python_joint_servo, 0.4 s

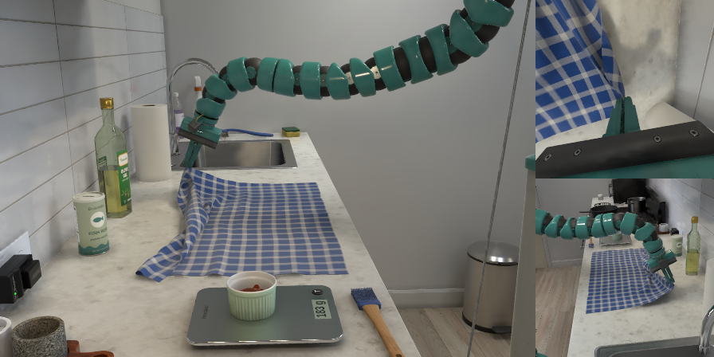R joints 80 23 -11 7 -9 -25 -105, 449 -870 1000, 19 -37 -91, 67 -63 40, 3. Torso joints 814. Camera 1352 334 1327, -69 -68 -25, -70 72 -2
arm.servo_j([1.394, 0.404, -0.196, 0.131, -0.163, -0.442, -1.835])
arm.gripper.move(0.003)
torso.move(0.814)

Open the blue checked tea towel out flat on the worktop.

arm.servo_j([1.382, 0.359, -0.168, 0.116, -0.194, -0.293, -1.859])
arm.gripper.move(0.001)
torso.move(0.813)
